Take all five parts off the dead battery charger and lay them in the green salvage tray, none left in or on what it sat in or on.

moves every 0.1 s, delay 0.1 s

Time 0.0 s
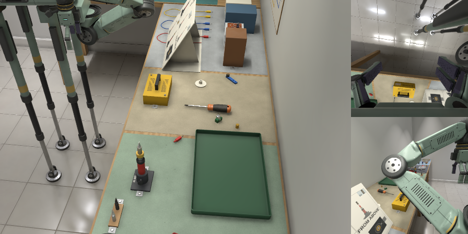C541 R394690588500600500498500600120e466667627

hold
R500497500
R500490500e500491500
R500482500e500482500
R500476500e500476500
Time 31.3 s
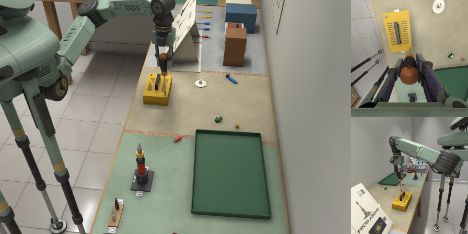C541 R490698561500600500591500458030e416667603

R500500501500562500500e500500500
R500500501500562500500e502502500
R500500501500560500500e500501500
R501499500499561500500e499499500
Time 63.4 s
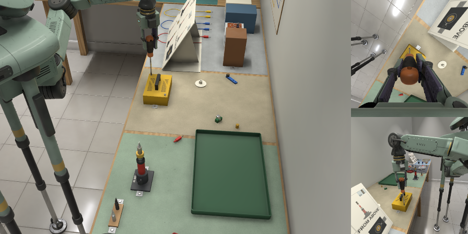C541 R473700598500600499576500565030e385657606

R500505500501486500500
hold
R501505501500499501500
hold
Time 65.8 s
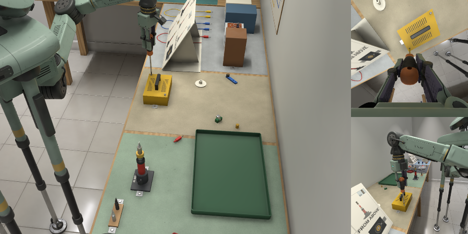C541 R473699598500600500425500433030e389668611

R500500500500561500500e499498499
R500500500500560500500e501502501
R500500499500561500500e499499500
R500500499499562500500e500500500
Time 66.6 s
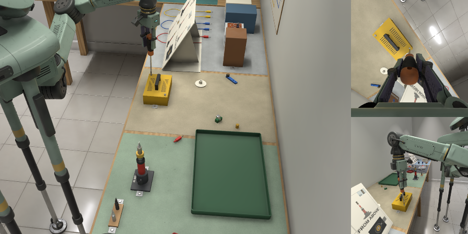C541 R473699598500600500432500573030e389668611

R500505500500452500500
R500505500500440500500
R500504500500438501500
R500504501499438501500e497491496
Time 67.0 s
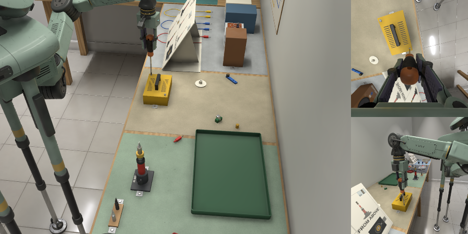C541 R473700598500600501401500516030e386661608

R500504501499437500500e498498499
R500504500499437500500e500504502
R500504500500437500500e499500500
R500504500500438500500e500502501
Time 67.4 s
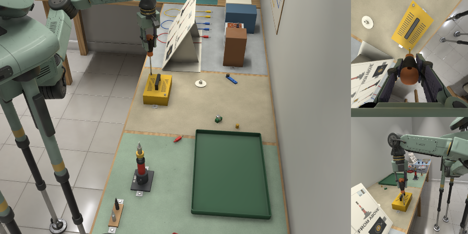C541 R473700598500600500426500432030e386660607

R500504500500439500500e499502501
R500504500500439500500e499502501
R500504500500438500500e499502501
R500504500500437500500e498500500
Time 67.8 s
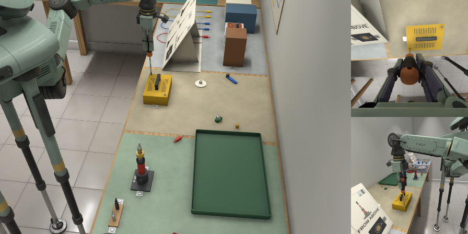C541 R473700598500600500505500400030e386660607

R500504500500437500500e499502501
R500504500500439500500e498500500
R501504500500439500500e499502501
R501504500500437500500e499502501
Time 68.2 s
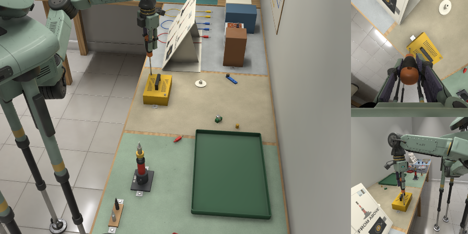C541 R473700598500600500581500441030e386660607

R501504500500437500500e499501501
R500504500500438500500e498498499
R500504500501437500500e499502501
R501504500501437500500e499499499
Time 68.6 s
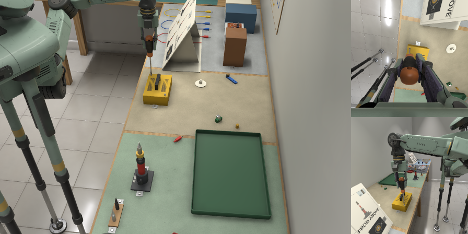C541 R473700598500600499597500526030e386660607

R501504500500442501500
R500504500500462500500
R500505500501485500500
hold
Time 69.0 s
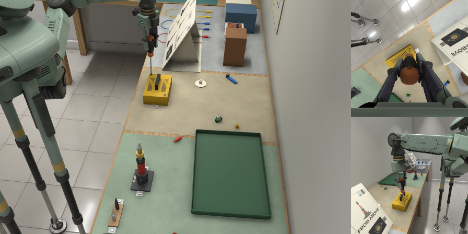C541 R473700598501600500560500580030e385656605

hold
R500500501
R500496501500503500500
R500495501500524500500
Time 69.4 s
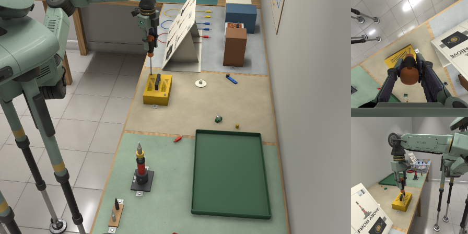C541 R473700598500600500560500580030e385656605

R500496500500547500500
R500499500500558500500
R500500500500560500500e508523511
R500500500500561500500
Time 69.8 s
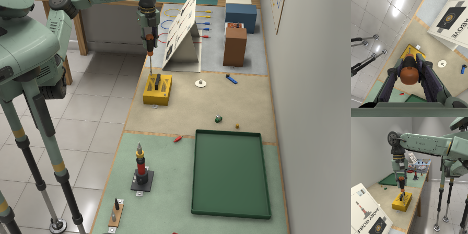C541 R473698598500600500597500526030e387664609

R500500500500562500500
R500500501500562500500e503507503
R500500501500560500500e499497499
R500500500500560500500e499498499
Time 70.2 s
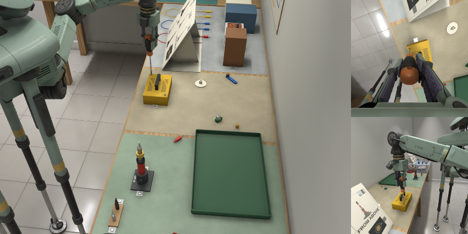C541 R473698598500600500581500441030e389668611

R500500500500562500500e500500500
R501500500500562500500e501502501
R501500500500560500500e500500500
R500500500499561500500e500501500
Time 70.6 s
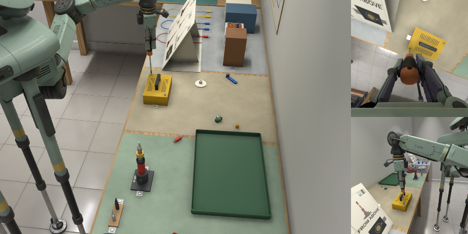C541 R473698598500600500516500401030e389668611

R500499500499561500500e498497499
R500500500500561500500e500501500
R500500500500562500500e500498499
R501500500500561500500e501503501
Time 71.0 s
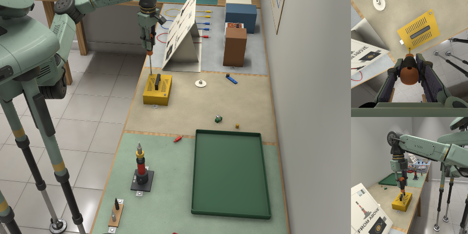C541 R473698598500600500433500426030e389668611

R501499500500561500500e500499500
R500500499500561500500e500500500
R500500499500560500500e498497499
R500500499499562500500e500502501
